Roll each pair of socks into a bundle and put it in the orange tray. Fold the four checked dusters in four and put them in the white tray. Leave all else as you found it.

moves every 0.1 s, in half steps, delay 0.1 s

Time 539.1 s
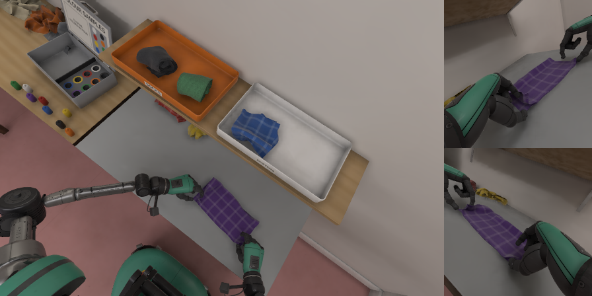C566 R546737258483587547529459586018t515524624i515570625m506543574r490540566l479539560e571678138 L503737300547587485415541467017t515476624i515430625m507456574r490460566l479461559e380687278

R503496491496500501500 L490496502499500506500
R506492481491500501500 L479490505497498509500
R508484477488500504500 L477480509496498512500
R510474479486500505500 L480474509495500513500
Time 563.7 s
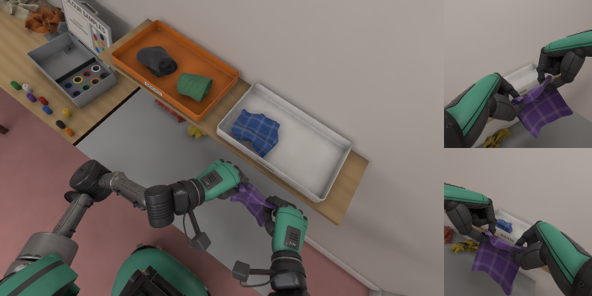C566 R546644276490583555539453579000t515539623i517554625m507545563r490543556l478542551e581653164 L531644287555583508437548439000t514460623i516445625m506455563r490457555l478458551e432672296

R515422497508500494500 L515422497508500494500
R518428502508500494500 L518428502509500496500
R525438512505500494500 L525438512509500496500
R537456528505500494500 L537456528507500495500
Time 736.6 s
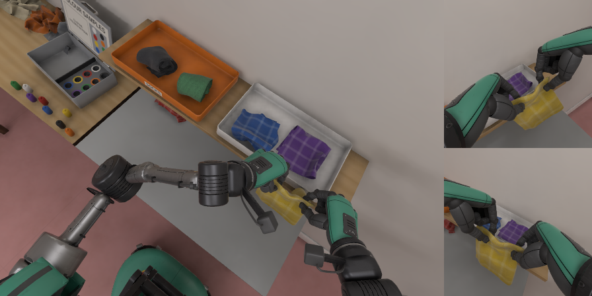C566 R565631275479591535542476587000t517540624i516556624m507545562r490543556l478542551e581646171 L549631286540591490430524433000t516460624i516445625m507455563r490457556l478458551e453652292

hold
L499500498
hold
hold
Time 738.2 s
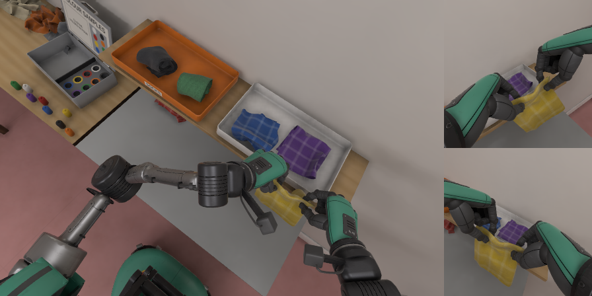C566 R565631275479591536543476587000t517540624i516556624m507545562r490543556l478542551e581646171 L549631286540591491430524433000t516460624i516445625m507455563r490457556l478458551e453653292

R529508541 L527508542e498484501
R533510548 L533510548
R535514551 L537514550t501487496i503514495
R535514551t500511496i502488496m499500501 L535514551t501485494i503517493
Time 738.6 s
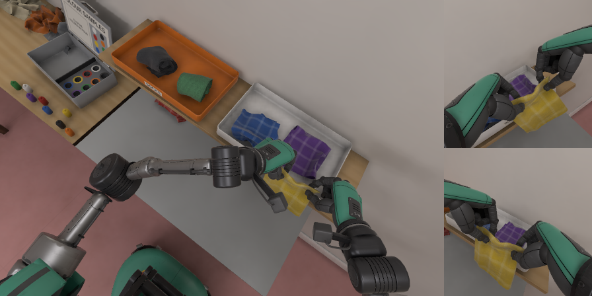C566 R571633284479591535542476587000t517540624i516556624m507545562r490543556l478542551e580646177 L556633295540591491430524433000t516460624i516445625m507455563r490457556l478458551e453650292

R535516551t500514495i503486495 L534516549t501482493i503519492
R534518549t500517493i503483493 L533518548t502479491i504522490
R533520548t500520491i503480491 L533520548t502477489i504525488
R534520549500502497500t501523490i504478490 L536522548t503474488i504527486
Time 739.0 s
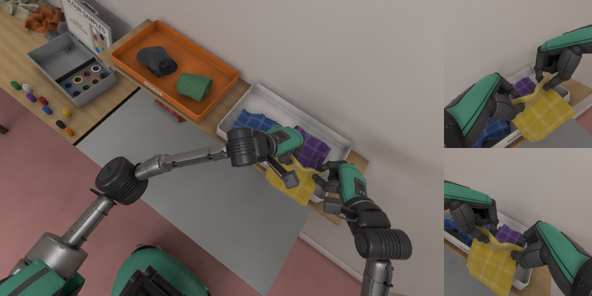C566 R578637294479591535542476587000t517540624i517556625m506545563r490543556l478542551e578647185 L563637305540591491430524433000t516460624i518445625m507455563r490457556l478458551e457649290

R534522549499502498500t501525488i504475488e485490537 L536522548500498500500t503475488
R534522549498500501500 L534522549498498501500
R533522548498500501500i505475488 L534522549498500501500
R532520546498502501500 L535522546498500501500e534462469
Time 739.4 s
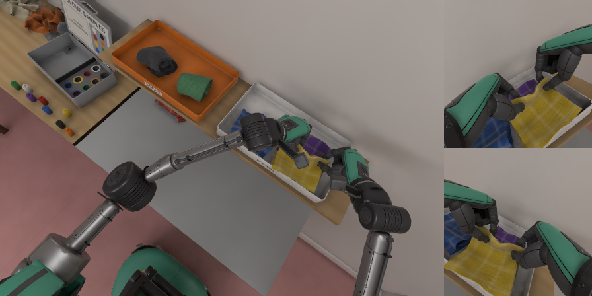C566 R587642306478592534543478588000t517540624i516556625m506545563r490543556l478542551e574645194 L571642317539592490430522432000t515459624i516445625m507455563r490457556l478458551e463646286

R527518539 L531520537498500501500e532456466
R523512530499500498500 L522514528e530458467
R513506515499500498500 L511506516500498500500e519474475
hold
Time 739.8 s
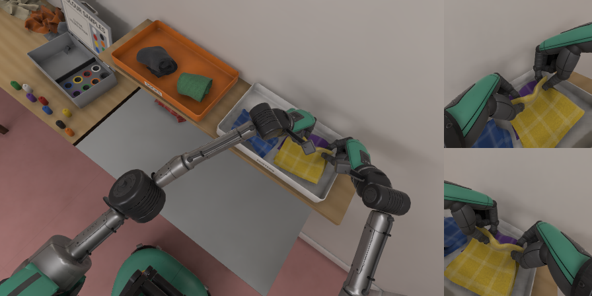C566 R593646313478592532543479588000t517540624i516556625m506545563r490543556l478542551e569643203 L577646324538592489429521433000t515459624i516445625m507455563r490457556l478458551e470638278

Rt501523490i504478490 Lt503478490i505524489
Rt500515494i503486494m500500499 Lt502486495i503516494
Rt500511496i502489496 Lt501489496i502513495
Rt499511496
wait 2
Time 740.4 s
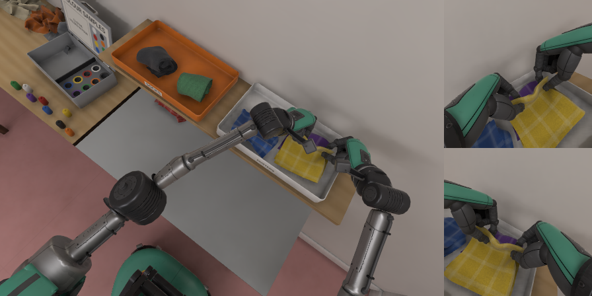C566 R593646314478592533543479588000t517540624i517556625m506545562r490543556l478542551e568642204 L577646325538592489430521432000t515460624i516445625m507455563r490457556l478458551e471636277

R502500503503500500500m500500501 L502500503
R506502508t499506498i501494498m500500502r500500502l500500501 L506502508502502499500t501494498i501507497m500500502r500500502l500501501
R507502510504500499500t498494500i499505500m500499507r501497503l501497503 L508502509502502496500t501506500i500495500m500501507r500501504l501503503
R507498510505500497500t498485500i499513500m500500507r500498505l501497506 L508502509504500495500t500515500i499486500m500500507r500502508l501502507
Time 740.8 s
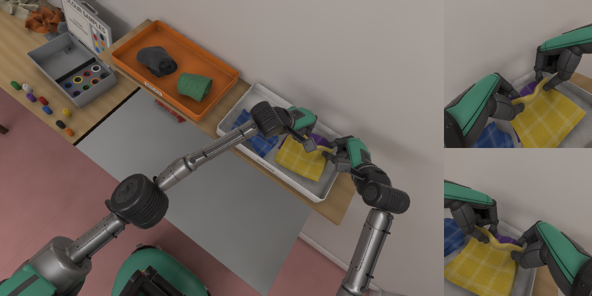C566 R594647315478592534543478587000t517539624i517556625m506545563r490542557l478541552e568642205 L578646326539592489429522433000t515460624i516445625m507455564r490457557l478459551e472635275

R505498511505500497500t498483501i498515501m500499509r500499504l501498507 L508498511505500494500t500517500i499485500m499501508r500501505l500501505
R506496513508500497500t499488501i499510501r500500503l500500505 L508496511505500494500l500500503
R508496511509500496500r500500502 L508494511505500494500t500505500m500501503r500500502l500500502
R510494510509500496500t500499500r500500502 L508494511508500494500i500499500m500500502e510488483
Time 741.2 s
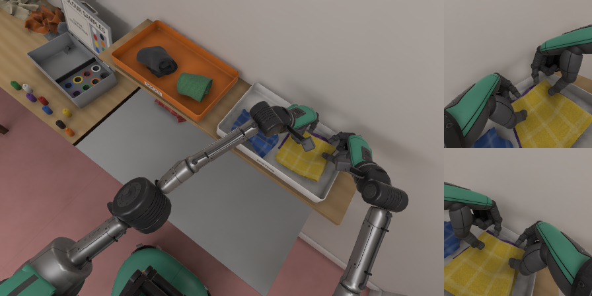C566 R596646318480590538542472586019t515523625i515570626m506543573r490541562l479539559e567643206 L580646329543590492430527434018t515477624i515430625m506457573r490459563l478461557e474634273

R510492510509500496500m500500501r500500502 L507494510508500494500r500500502e506494491
R507488510508500497500r500500502 L505488511507498493500r500500502l501500501e500502500
R502476506507500495500r500500502 L503478505505500494500r500501501e498498504
R496464498505500497500 L499466498504500495500e495492503
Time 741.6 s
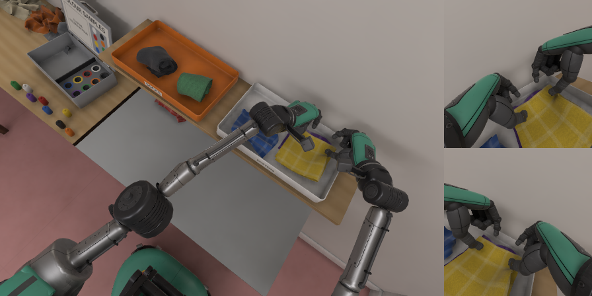C566 R598644320483588544541466584019t515523625i515571626m506543574r490540565l478539559e566643207 L582644331547588497432534435019t515477624i515429625m506457574r490459566l479461559e475632271

R490448485505500497500 L490444490e472490527
R485440474504500499500 L481436479503500498500e452496550
R477448463 L467450467e430496568
R468456457 L458456461e422492564
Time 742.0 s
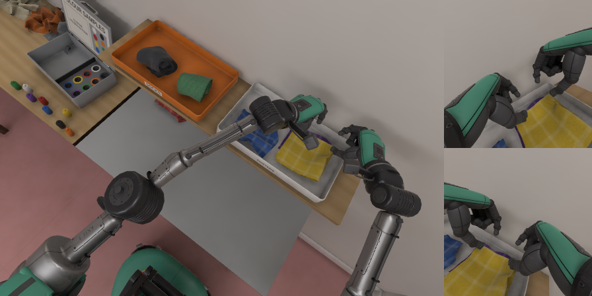C566 R596635317484587546541463583019t515523625i515571626m506543574r490540566l479539559e568641205 L580635329549587499433537436019t515477624i515429625m506457574r490460566l479461559e470631276

R476478466 L467482470
R489490484500500500500 L485492486
L499500498
hold
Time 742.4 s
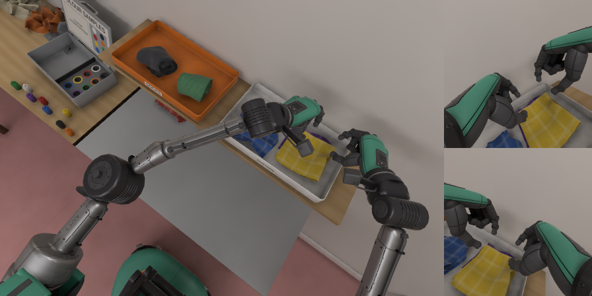C566 R591629311485587547541462583019t515523625i515571626m506543574r490540566l479539559e571641198 L574629323549587500433537436019t515477624i515429625m506457574r490460566l479461559e459630285

hold
hold
R499496498 L498496497
R497496500 L498496497
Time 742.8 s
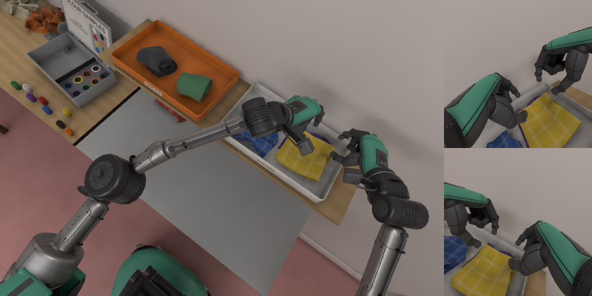C566 R591629311485587547541463583019t515523625i515571626m506543574r490540566l479539559e572641198 L574629324549587499433537436019t515477624i515429625m506457574r490460566l479461559e459630285

R498496501
hold
hold
R487502478t500501500i500499500 L478500486502498499500
